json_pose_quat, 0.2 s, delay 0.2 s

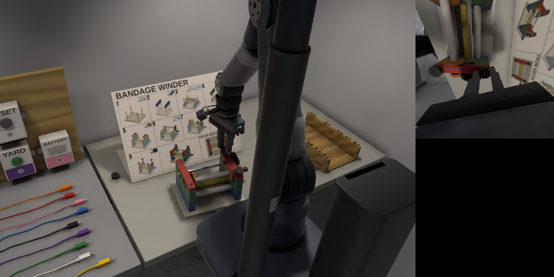R 388 -43 136, 0 0 -100, 98 21 0, 26. Base. Camera -409 462 851, 71 -39 -59, -46 -89 4
{"arm": {"position": [0.388, -0.043, 0.136], "rotation": [0.001, 0.630, 0.777, 0.000], "gripper": 0.026}, "base": [0.000, 0.000, 0.000]}

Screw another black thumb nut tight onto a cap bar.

{"arm": {"position": [0.388, -0.044, 0.135], "rotation": [0.001, 0.918, 0.396, 0.000], "gripper": 0.020}}
